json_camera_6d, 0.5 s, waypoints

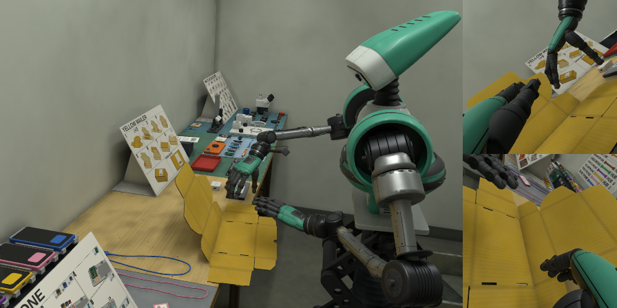R 48 141 1560, -15 96 23, -62 9 -78, 96, tips 15 -12 123, 21 106 124, 4 106 126, -13 107 122, -28 104 102. L 136 235 1383, -55 57 61, 58 79 -22, 30, tips 55 -104 74, 27 -143 97, 4 -153 102, -18 -145 98, -40 -123 85. Base. Camera 1540, 6 -94 -33
{"right": {"position": [0.048, 0.141, 1.560], "rotation": [0.774, 0.254, -0.579, -0.615, 0.090, -0.783], "gripper": 0.096, "thumb": [0.015, -0.012, 0.123], "index": [0.021, 0.106, 0.124], "middle": [0.004, 0.106, 0.126], "ring": [-0.013, 0.107, 0.122], "little": [-0.028, 0.104, 0.102]}, "left": {"position": [0.136, 0.235, 1.383], "rotation": [0.602, -0.228, 0.765, 0.576, 0.788, -0.219], "gripper": 0.030, "thumb": [0.055, -0.104, 0.074], "index": [0.027, -0.143, 0.097], "middle": [0.004, -0.153, 0.102], "ring": [-0.018, -0.145, 0.098], "little": [-0.040, -0.123, 0.085]}, "base": [0.000, 0.000, 0.000]}

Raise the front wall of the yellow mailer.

{"right": {"position": [0.048, 0.141, 1.561], "rotation": [0.772, 0.252, -0.583, -0.618, 0.088, -0.781], "gripper": 0.096, "thumb": [0.015, -0.013, 0.124], "index": [0.021, 0.106, 0.125], "middle": [0.004, 0.106, 0.125], "ring": [-0.013, 0.107, 0.122], "little": [-0.028, 0.104, 0.102]}, "left": {"position": [0.135, 0.236, 1.383], "rotation": [0.602, -0.228, 0.765, 0.577, 0.786, -0.219], "gripper": 0.042, "thumb": [0.079, -0.069, 0.096], "index": [0.026, -0.127, 0.113], "middle": [0.005, -0.139, 0.114], "ring": [-0.017, -0.119, 0.116], "little": [-0.039, -0.113, 0.094]}, "base": [0.000, 0.000, 0.000]}
